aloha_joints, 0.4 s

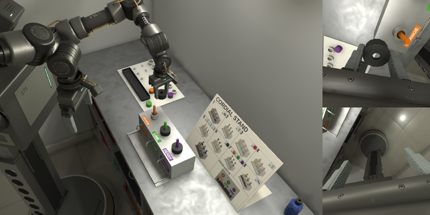R joints 162 17 -125 116 -49 57 -171, 381 -140 511, 0 0 -100, 0 -100 0, 110. L joints 111 36 -119 100 -71 14 109, 540 301 223, 0 0 -100, -68 -74 0, 48. Torso joints 846. Base. Camera 752 -681 1171, -15 68 -72, 98 21 0
[1.936, 0.630, -2.075, 1.737, -1.248, 0.240, 1.901, 0.43, 2.832, 0.294, -2.185, 2.027, -0.853, 0.998, -2.986, 1.00, 0.846, 0.000, 0.000, 0.000]

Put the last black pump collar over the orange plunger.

[1.927, 0.532, -2.036, 1.716, -1.254, 0.260, 2.187, 0.32, 2.830, 0.293, -2.184, 2.027, -0.852, 0.996, -2.983, 1.00, 0.846, 0.000, 0.000, 0.000]
